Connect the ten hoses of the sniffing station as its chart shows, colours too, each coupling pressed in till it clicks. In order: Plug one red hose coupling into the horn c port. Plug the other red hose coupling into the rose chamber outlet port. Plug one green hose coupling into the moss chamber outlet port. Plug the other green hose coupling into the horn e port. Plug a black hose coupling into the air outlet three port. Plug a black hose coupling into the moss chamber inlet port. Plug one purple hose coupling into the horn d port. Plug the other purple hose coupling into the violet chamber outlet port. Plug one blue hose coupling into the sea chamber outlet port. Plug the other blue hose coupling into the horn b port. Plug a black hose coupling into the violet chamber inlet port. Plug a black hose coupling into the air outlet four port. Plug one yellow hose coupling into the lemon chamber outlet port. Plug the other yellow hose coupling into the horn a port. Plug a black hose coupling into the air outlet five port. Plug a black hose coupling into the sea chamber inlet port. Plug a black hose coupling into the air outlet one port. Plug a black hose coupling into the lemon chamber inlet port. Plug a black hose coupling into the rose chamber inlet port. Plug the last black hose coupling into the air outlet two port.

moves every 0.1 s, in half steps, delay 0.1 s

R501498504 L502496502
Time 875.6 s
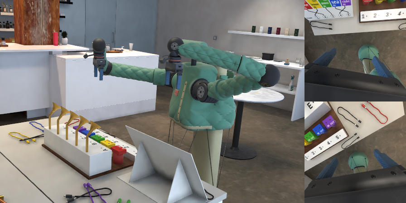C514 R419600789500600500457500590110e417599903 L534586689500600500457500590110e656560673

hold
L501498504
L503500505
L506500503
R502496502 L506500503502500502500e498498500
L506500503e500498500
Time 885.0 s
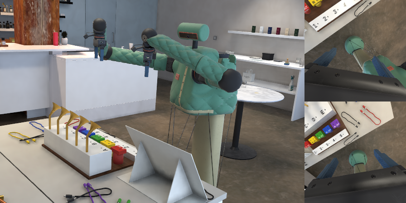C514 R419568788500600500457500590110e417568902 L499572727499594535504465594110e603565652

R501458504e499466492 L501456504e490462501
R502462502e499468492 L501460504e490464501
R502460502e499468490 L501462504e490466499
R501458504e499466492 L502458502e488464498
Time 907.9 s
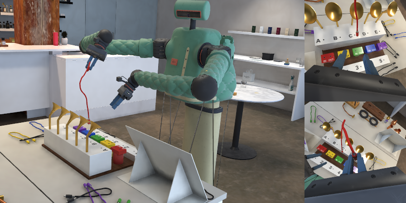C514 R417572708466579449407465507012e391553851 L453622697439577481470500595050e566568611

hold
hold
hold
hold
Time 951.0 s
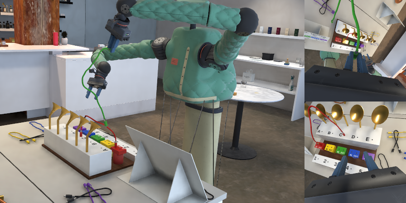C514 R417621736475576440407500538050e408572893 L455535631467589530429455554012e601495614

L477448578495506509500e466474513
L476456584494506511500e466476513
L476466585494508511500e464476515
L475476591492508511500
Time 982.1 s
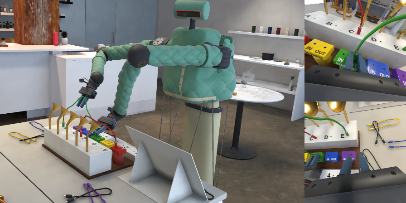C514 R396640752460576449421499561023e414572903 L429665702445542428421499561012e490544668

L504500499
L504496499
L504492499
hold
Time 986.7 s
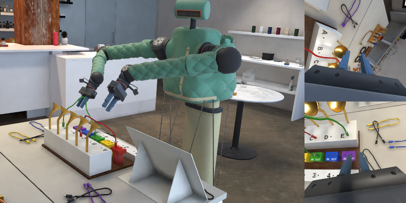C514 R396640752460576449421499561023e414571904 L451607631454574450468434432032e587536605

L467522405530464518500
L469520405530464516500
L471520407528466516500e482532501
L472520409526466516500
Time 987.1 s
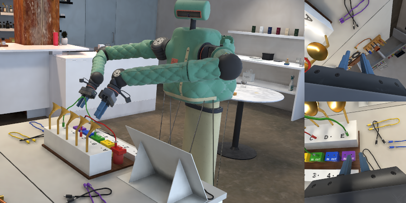C514 R396640752460576449421499561023e414571904 L444612611457578455495448414032e588543605

L470518409526464516500
L468520409528464514500
L469518407528462514500
L469520407526462514500e446532511
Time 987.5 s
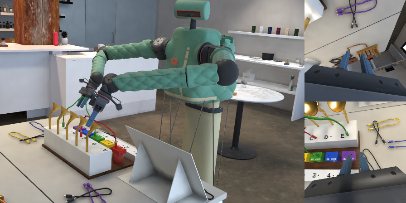C514 R396640752460576449421499561023e414571904 L437617591460583461523467408032e584549605

L471524407526460514500e444530512
Re493504489 L473528416525462512500
L479538432521466509500
L483544451517472508500
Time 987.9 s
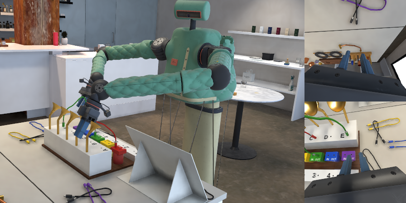C514 R396641752460576449421499561023e414571904 L430623572463586466550488414032e576555607

L492558471513480506500
L498550486507486505500
L503538494504492503500
L502524500
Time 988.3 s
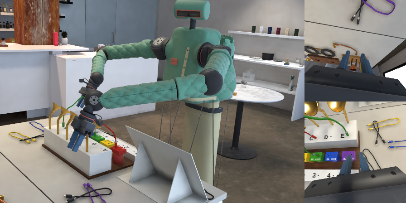C514 R396640752460576449421499561023e414571904 L428634565464588470563499423032e570561609

L502512502
hold
hold
hold
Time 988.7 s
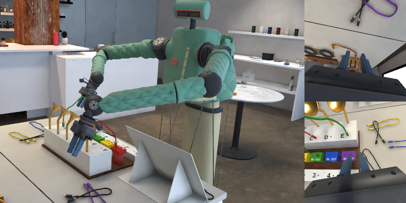C514 R396640752460576449421499561023e414571904 L427637565464588470564500423032e570563609

hold
Le477498507
Le471472504
Le463448505
Le463446507
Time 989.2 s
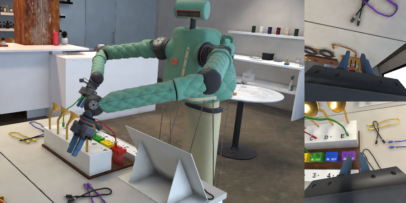C514 R396641752460576449421499561023e414570904 L427638565464588469564500423032e569560609

Re493502489 L502492500e460440511
Re494510487 Le458448512
Le453446516
Le453452518
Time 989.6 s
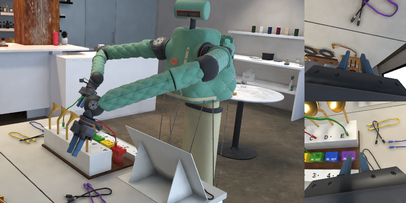C514 R396640752460576449421499561023e414570904 L427637565464588469564500423032e565546610

Le449458519
Le450454523
Le448460525
Le444464526
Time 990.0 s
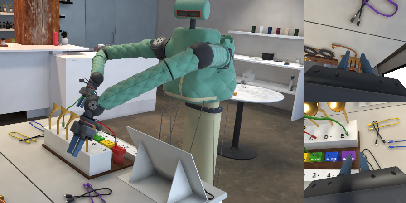C514 R396640752460576449421499561023e414570904 L427638565464588469564500423032e558533613

Le444468528
Le443470530
Le445476531
Le456490524
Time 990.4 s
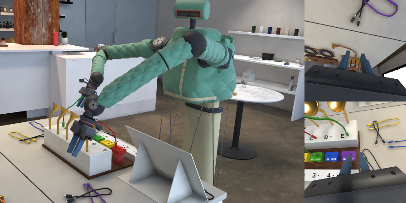C514 R396640752460576449421499561023e414570904 L427638565464588470564500423032e550521618

L504496501
hold
hold
hold
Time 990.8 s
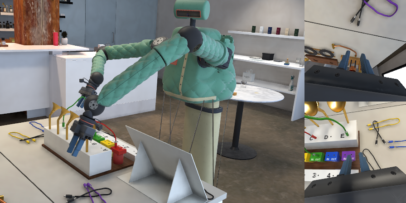C514 R396640752460576449421499561023e414570904 L427637565464588470564500423032e546517621

hold
L502502502
L502512502e491544495
L502532502e498570486
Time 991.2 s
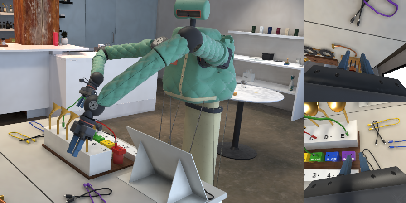C514 R396640752460576449421499561023e414570904 L427638565464588470564500423032e546517621

L504554503e503592480
L504576503e505616478
L502586500e507634481
L504596501e506644485
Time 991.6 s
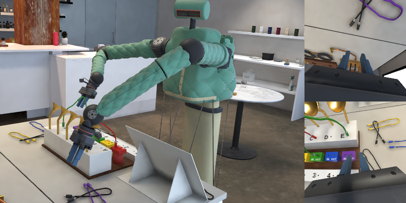C514 R396640752460576449421499561023e414570904 L427650565465588470564499423032e548530617

L504594501e501640496
L504584503e489614507
L504570503e476584515
L502548502e473560516
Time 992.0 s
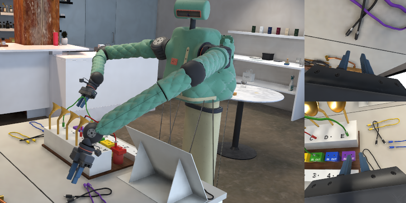C514 R396640752460576449421499561023e414570904 L427670565465589470564500423032e552553615

L502528502e476544515
L502510500e480526513
hold
hold
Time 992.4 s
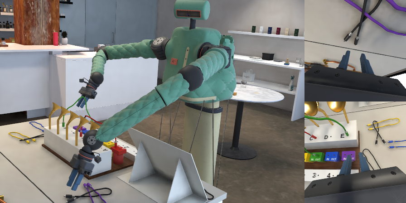C514 R396640752460576449421499561023e414570904 L427676565464588470564500423032e550559616

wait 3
L502496502
hold
hold
L504496503
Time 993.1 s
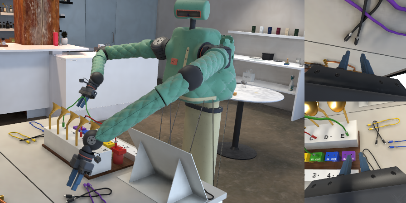C514 R396640752460576449421499561023e414570904 L427676565464588470564500423032e549558616

hold
L504496503500500500493
L504504501
L502512500
L502528502502498500500
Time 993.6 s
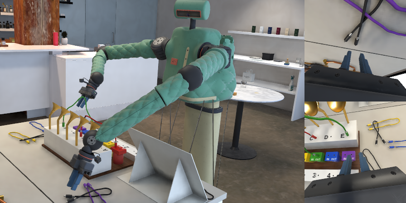C514 R396640752460576449421499561023e414570904 L427677565464588470564500423025e549559616

L501540504502496500500
L504550503
L502544502
L504534503500498502500
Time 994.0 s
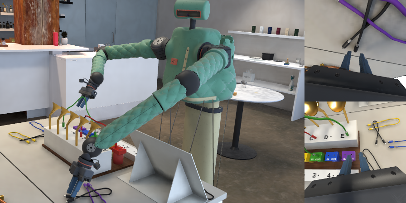C514 R396640752460576449421499561023e414570904 L427686565465589470565500424025e547565618

L504524503
L504514501
L502508502
hold
